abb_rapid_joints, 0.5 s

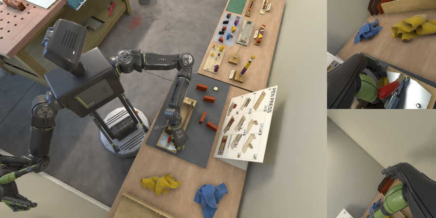R joints 27 42 45 132 -97 87 -94, 375 -319 423, 47 88 -9, 88 -47 5, 96, tips 15 -12 123, 21 106 124, 4 106 125, -13 107 122, -28 104 102. L joints 77 60 -91 114 50 -55 65, 497 212 50, -1 -13 -99, -100 6 0, 22, tips 15 -28 124, 24 -65 125, 6 -66 125, -10 -40 66, -21 -39 60. Torso joints 369. Base. Camera 632 49 1030, -33 22 -92, 59 81 -2
T_ROB_R: MoveAbsJ [26.6,41.7,45.3,132.3,-97.3,86.7,-94.4], vmax, fine, tool0;
T_ROB_R: g_MoveTo 96.0;
T_ROB_R: Set_thumb [15.0,-12.0,123.1];
T_ROB_R: Set_index [21.1,105.6,124.2];
T_ROB_R: Set_middle [4.0,106.3,125.3];
T_ROB_R: Set_ring [-12.5,106.7,121.6];
T_ROB_R: Set_little [-28.1,104.4,102.2];
T_ROB_L: MoveAbsJ [77.2,60.1,-90.9,113.9,49.7,-55.0,65.1], vmax, fine, tool0;
T_ROB_L: g_MoveTo 22.0;
T_ROB_L: Set_thumb [15.3,-28.3,124.3];
T_ROB_L: Set_index [23.9,-64.9,125.5];
T_ROB_L: Set_middle [6.4,-65.7,124.9];
T_ROB_L: Set_ring [-10.2,-40.0,65.7];
T_ROB_L: Set_little [-21.2,-38.9,59.6];
Set_torso [369.1];
Set_base [0.0,0.0,0.0];

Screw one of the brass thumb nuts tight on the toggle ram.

T_ROB_R: MoveAbsJ [26.8,41.9,45.2,132.2,-97.3,86.7,-94.3], vmax, fine, tool0;
T_ROB_L: MoveAbsJ [80.5,61.4,-93.8,107.4,70.3,-43.6,32.1], vmax, fine, tool0;
T_ROB_L: g_MoveTo 1.2;
T_ROB_L: Set_thumb [17.8,-54.9,114.8];
T_ROB_L: Set_index [22.0,-51.8,121.2];
T_ROB_L: Set_middle [5.4,-53.6,120.7];
T_ROB_L: Set_ring [-10.2,-40.0,63.2];
T_ROB_L: Set_little [-21.2,-38.9,57.6];
Set_torso [367.9];
Set_base [0.1,-0.1,0.0];
